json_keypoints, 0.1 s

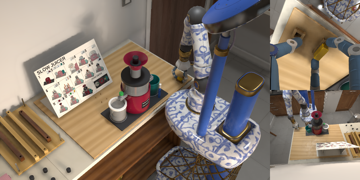R 316 -166 43, 0 0 -100, -8 100 0, 51, tips 0 -36 146, 28 16 147, -28 16 147. Base. Camera -509 1088 1433, 49 -50 -72, -71 -71 0
{"arm": {"points": [316.0, -165.7, 163.0, 319.2, -200.9, 42.9, 313.5, -130.4, 43.0], "thumb": [0.0, -35.6, 146.5], "index": [28.2, 16.0, 147.1], "middle": [-27.7, 16.1, 147.4]}, "base": [0.0, 0.0, 0.000]}

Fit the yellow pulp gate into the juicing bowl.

{"arm": {"points": [316.0, -165.7, 163.0, 319.0, -197.6, 43.0, 313.8, -133.7, 43.0], "index": [23.2, 14.0, 147.1], "middle": [-22.7, 13.1, 146.4]}, "base": [-0.1, -0.1, 0.000]}
